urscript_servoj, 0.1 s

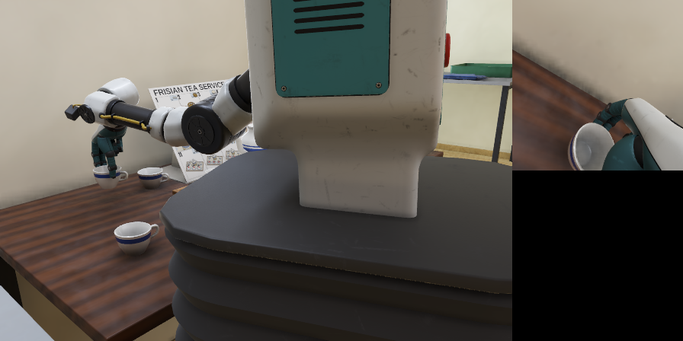R joints 47 13 53 -7 -64 26, 660 -404 83, 0 0 -100, 85 -52 0, 61, tips 16 9 125, 24 85 125, 6 85 125, -10 42 56, -22 42 51. Torso joints 330. Base. Camera -69 446 396, 33 -89 -30, -94 -34 -2
servoj([0.8281, 0.2243, 0.9174, -0.1140, -1.1208, 0.4557])
rq_move(93)
set_thumb([0.016, 0.009, 0.125])
set_index([0.024, 0.085, 0.125])
set_middle([0.006, 0.085, 0.125])
set_ring([-0.010, 0.042, 0.056])
set_little([-0.022, 0.042, 0.051])
set_torso([0.330])
set_base([0.000, 0.000, 0.0000])

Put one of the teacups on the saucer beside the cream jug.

servoj([0.7532, 0.2914, 1.1013, 0.0730, -1.1961, 0.2445])
rq_move(132)
set_thumb([0.016, 0.022, 0.124])
set_index([0.023, 0.078, 0.125])
set_middle([0.006, 0.078, 0.124])
set_little([-0.021, 0.042, 0.051])
set_base([0.000, 0.000, 0.0005])
